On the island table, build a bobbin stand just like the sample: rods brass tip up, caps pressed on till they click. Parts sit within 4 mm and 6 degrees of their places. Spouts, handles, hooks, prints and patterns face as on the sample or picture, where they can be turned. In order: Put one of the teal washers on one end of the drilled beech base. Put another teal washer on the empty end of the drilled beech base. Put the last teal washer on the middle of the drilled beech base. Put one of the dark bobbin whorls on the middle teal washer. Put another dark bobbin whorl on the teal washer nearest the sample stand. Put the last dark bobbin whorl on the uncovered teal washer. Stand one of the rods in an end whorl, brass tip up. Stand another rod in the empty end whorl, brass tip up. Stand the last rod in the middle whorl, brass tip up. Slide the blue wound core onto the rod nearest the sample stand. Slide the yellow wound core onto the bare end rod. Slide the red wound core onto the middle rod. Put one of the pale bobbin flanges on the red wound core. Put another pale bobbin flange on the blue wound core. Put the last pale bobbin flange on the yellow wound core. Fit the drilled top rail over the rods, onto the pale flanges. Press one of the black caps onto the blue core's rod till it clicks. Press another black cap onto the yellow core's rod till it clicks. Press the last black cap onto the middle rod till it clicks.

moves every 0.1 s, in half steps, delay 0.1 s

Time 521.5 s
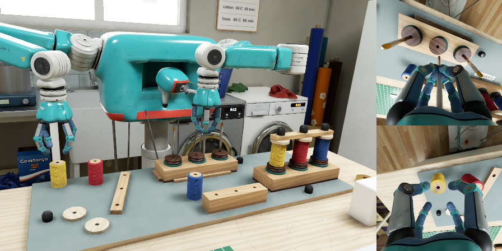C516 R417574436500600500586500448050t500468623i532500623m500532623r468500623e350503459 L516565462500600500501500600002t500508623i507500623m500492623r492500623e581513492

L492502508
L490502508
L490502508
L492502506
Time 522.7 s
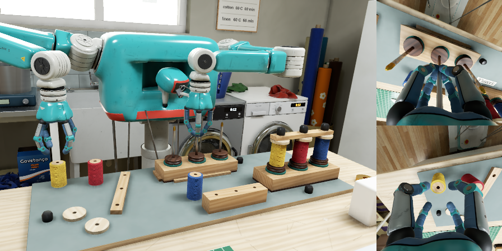C516 R417574436500600500586500448050t500468623i532500623m500532623r468500623e350503459 L511569465500600500502500600002t500508623i507500623m500492623r492500623e578515490

L504508504
L504506504
L502508502
L500508502
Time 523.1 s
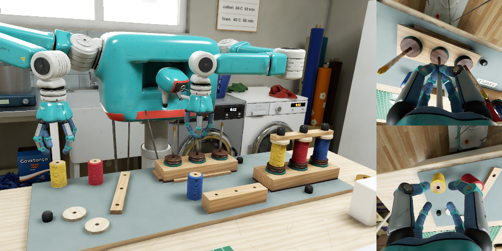C516 R417574436500600500586500448050t500468623i532500623m500532623r468500623e350503459 L512571466500600500501500600002t500508623i507500623m500492623r492500623e579516490

L498506502
hold
hold
hold
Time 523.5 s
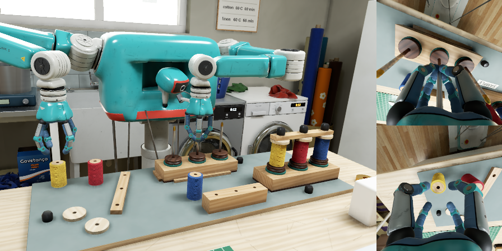C516 R417574436500600500586500448050t500468623i532500623m500532623r468500623e350503459 L512573466500600500501500600002t500508623i507500623m500492623r492500623e579517490

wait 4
L500498502
Lm501523485
L502500502
L502504502m501523485
L500508502m501523484
L498508502
L500508502
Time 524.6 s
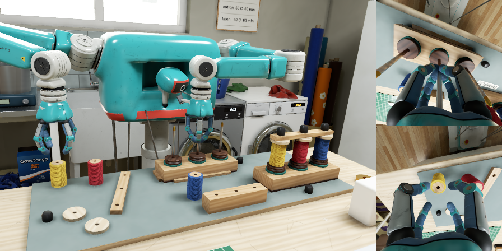C516 R417574436500600500586500448050t500468623i532500623m500532623r468500623e350503459 L512574466500600500501500600002t500508623i507500623m500493623r492500623e579518490

L500510500m501523484
L500512500m501523484
L500514502m501523484
L500516502i477501483m501523484
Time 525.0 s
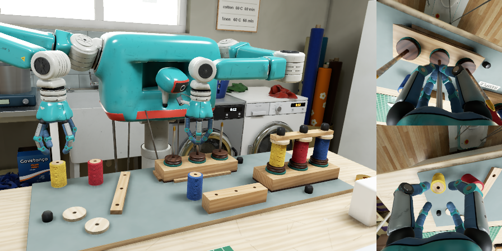C516 R417574436500600499586500448050t500468623i532500623m500532623r468500623e350503459 L512575466500600500501500600002t500508623i507500623m500493623r492500623e579519490

L500518502i477501483m501523484
L500520502i477501483m501523484r524501483
L500520502i477501483m501523484r524501483
L500520502500500502500i477501483m501523484r524501483
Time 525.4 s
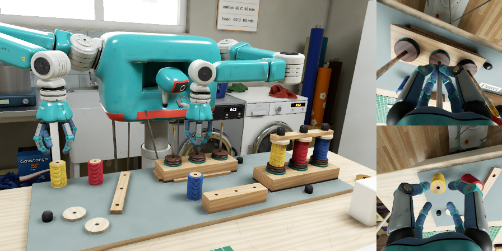C516 R417574436500600499586500448050t500468623i532500623m500532623r468500623e350503458 L512577466501600500501500600002t500508623i507500623m500493623r492500623e579520490

L500518502i477501483m501523484r524501483
L500518502i477501484m501523484r524501483
L500520502i477501484m501523484r524501483
L500520502i477501484m501523484r524501483
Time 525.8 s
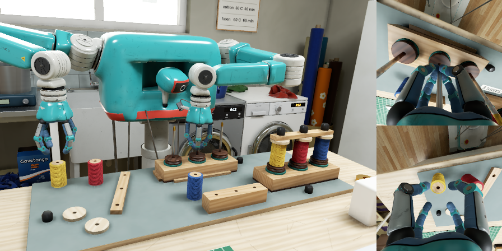C516 R417574436500600499586500448050t500468623i532500623m500532623r468500623e350503458 L512579466500600500502500600002t500508623i507500623m500493623r492500623e579521491

L500520502i477501484m501523484r524501483
L500520502m501523484r524501483
L500520502m500524482
L500524502
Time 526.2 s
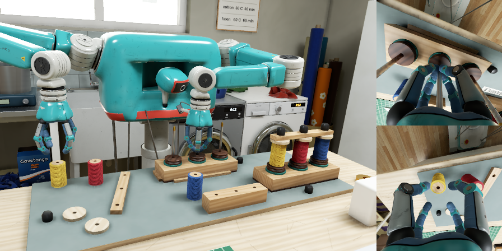C516 R417574436500600499586500448050t500468623i532500623m500532623r468500623e350503458 L512582466500600499502501600002t500508623i507500623m500493623r492500623e579522491

L500530502
L500534502
L500498498500500500500
L500498500502500500500
hold
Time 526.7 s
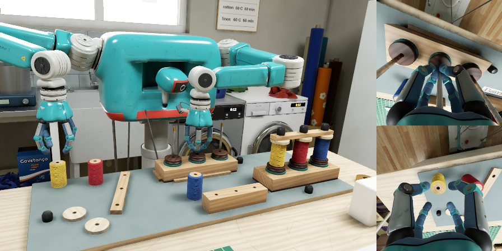C516 R417574436500600499586500448050t500468623i532500623m500532623r468500623e350503458 L512581466500600499502501600002t500508623i507500623m500493623r492500623e579522491

hold
hold
hold
L500500504t500486492i481500487m500519487r520500487
L500498504t500495497i492500496m500508496r508500496
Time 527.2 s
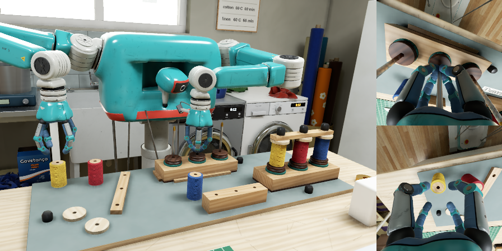C516 R417574436500600499586500448050t500468623i532500623m500532623r468500623e350503459 L512582466500600500501500600002t500508623i507500623m500493623r492500623e579522491

Lt500501500i501500500m500499500r499500500
L500496502t500502500i502500500m500498500r498500500
L500488502t500503499i503500499m500497499r497500499
L500474502t500499499i499500499m500501499r501500499
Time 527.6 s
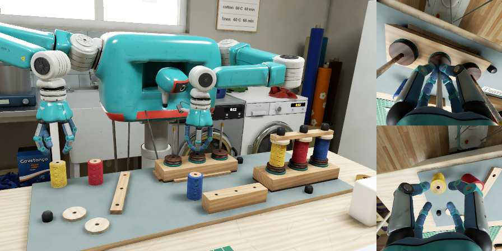C516 R417574436500600499586500448050t500468623i532500623m500532623r468500623e350503459 L512581466500600500502500600006t500510623i509500624m500491624r490500624e579522491

L500452502t500503500i503500500m500498500r497500500
L500434500t500512500i512500500m500489500r489500500
L500418494t500521501i520500500m500480500r480500500
L500414488500498498500t500519500i520500500m500480500r481500500
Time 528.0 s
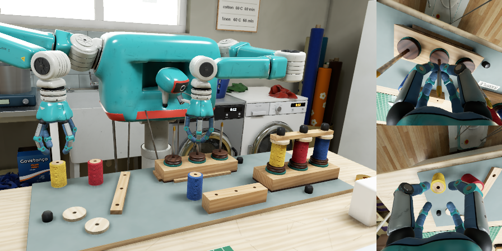C516 R417574436500600500586500448050t500468623i532500623m500532623r468500623e350503459 L512572466499600500501500600012t500513623i512500623m500488623r487500623e580517491

L499426474500496498500
L497448458500494500500
L496480440500494500500
L496504426500492500500
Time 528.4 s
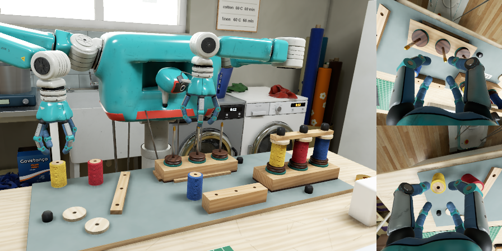C516 R417574436500600499586500448050t500468623i532500623m500532623r468500623e350503459 L512557460500600500499500600049t500532623i531500623m500469623r469500623e577508490

L494526418500490500500
L494540414500490500500
L494548416500490500500
L494550420498490500500
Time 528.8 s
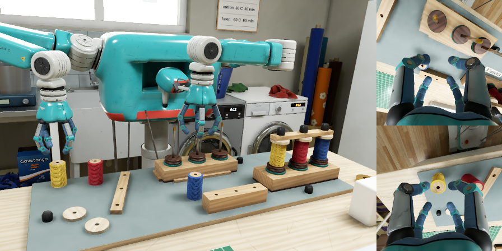C516 R417574436500600499586500448050t500468623i532500623m500532623r468500623e350503459 L511562442500600501492499600051t500532623i532500623m500468623r468500623e568511485

L496550438498492500500
L497546458
L499536478498498500500
L498522492
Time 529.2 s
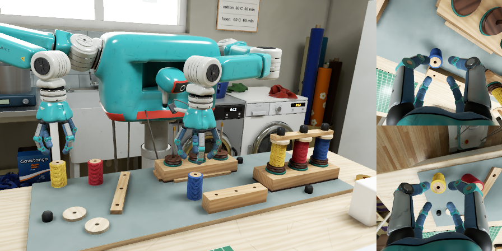C516 R417574436500600499586500448050t500468623i532500623m500532623r468500623e350503459 L511573428500600501486499599051t500532623i532500623m500468623r468500623e558517482

L500510498
hold
hold
hold
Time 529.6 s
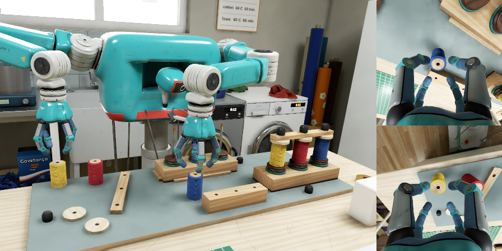C516 R417574436500600500586500448050t500468623i532500623m500532623r468500623e350503459 L511576426500600500486500599051t500532623i532500623m500468623r468500623e556519482

hold
L498504500
L498516498
L498534498
L500546498
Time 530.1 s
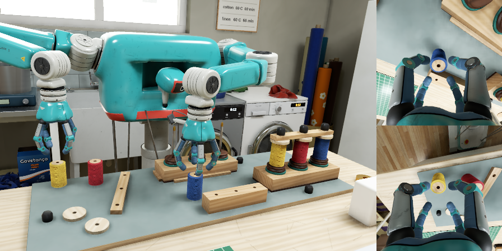C516 R417574436500600500586500448050t500468623i532500623m500532623r468500623e350503459 L510578426500600500486500599051t500532623i532500623m500468623r468500623e556520482

L500544500
L498536502
L498526502
L500514500
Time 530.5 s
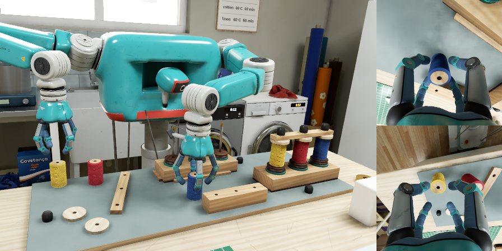C516 R417574436500600500586500448050t500468623i532500623m500532623r468500623e350503459 L510589426500600500486500599051t500532623i532500623m500468623r468500623e554525482

hold
L500500502
Lt500496500i496500500m500504500r505500500
Li495500500m500505500
Lt500496500m500505500r505500500
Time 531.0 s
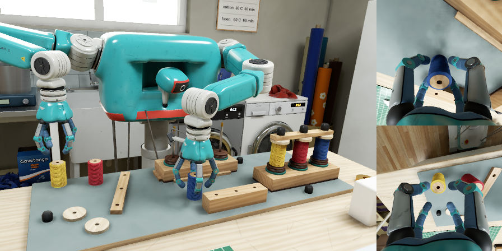C516 R417574436500600500586500448050t500468623i532500623m500532623r468500623e350503459 L511591426500600500486500599050t500532623i532500623m500468623r469500623e554526482

Lt500496500i495500500m500505500r505500500
Lt500496500i495500500m500505500r505500500
Lt500496500i495500500m500505500r505500500
Lt500496500i495500500m500505500r506500500
